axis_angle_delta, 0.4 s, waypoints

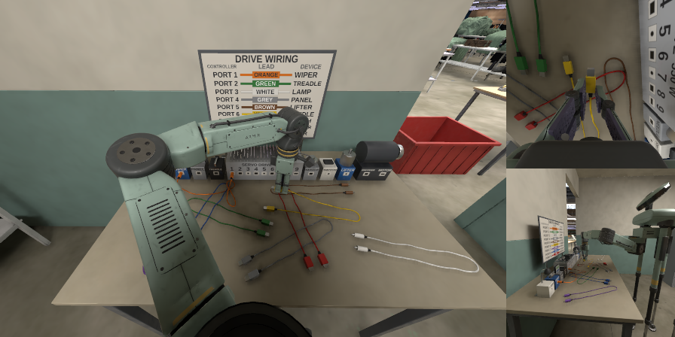R 691 -104 84, 0 0 -100, 96 -28 0, 15. Base. Head 0 40. Camera 240 0 544, 77 0 -64, 0 -100 0

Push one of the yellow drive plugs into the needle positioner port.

position: 1.3 -6.5 1.5; rotation: 0.02 -0.01 -1.00 32.3; gripper: 0.0
base: 0.0 0.0 0.0
